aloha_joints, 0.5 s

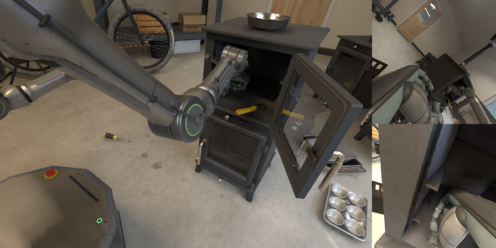R joints 35 15 70 22 -61 9, 812 -265 509, 9 21 -97, 100 -2 9, 2, tips 21 41 128, 22 68 131, 8 53 87, -12 48 78, -25 47 70. L joints 5 4 96 86 -52 14, 580 72 603, 0 -100 0, -100 0 1, 19, tips 20 -30 128, 20 -82 130, 7 -51 88, -12 -48 78, -26 -47 71. Torso joints 462. Camera 55 -580 921, 66 46 -59, 59 -81 3
[0.082, 0.075, 1.681, 1.495, -0.906, 0.243, 0.17, 0.020, -0.030, 0.128, 0.020, -0.082, 0.130, 0.007, -0.051, 0.088, -0.012, -0.048, 0.078, -0.026, -0.047, 0.071, 0.609, 0.258, 1.220, 0.378, -1.057, 0.156, 0.02, 0.021, 0.041, 0.128, 0.022, 0.068, 0.131, 0.008, 0.053, 0.087, -0.012, 0.048, 0.078, -0.025, 0.047, 0.070, 0.462]

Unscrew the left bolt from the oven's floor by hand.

[0.083, 0.075, 1.681, 1.495, -0.906, 0.243, 0.17, 0.020, -0.030, 0.128, 0.020, -0.082, 0.129, 0.007, -0.051, 0.088, -0.012, -0.048, 0.078, -0.026, -0.047, 0.070, 0.609, 0.257, 1.216, 0.378, -1.055, 0.155, 0.00, 0.016, 0.052, 0.124, 0.026, 0.058, 0.126, 0.007, 0.053, 0.087, -0.012, 0.048, 0.078, -0.025, 0.047, 0.070, 0.461]
